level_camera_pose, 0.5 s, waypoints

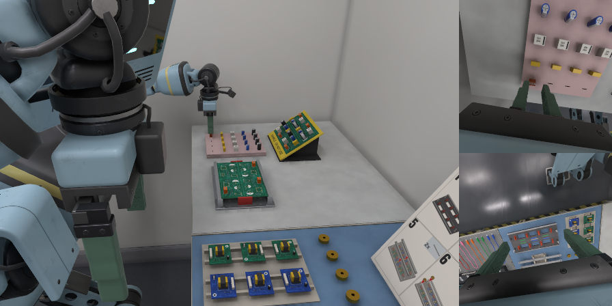R -99 223 250, 0 100 0, -10 0 100, 110. L -70 518 1185, 1 100 -1, 4 -1 -100, 26. Base. Camera 570, 0 47 88, 100 -1 0
R475556313500600500490500600110 L483629546501600499504499400026 B500500500

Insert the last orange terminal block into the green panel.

L482631548501600500509500400026
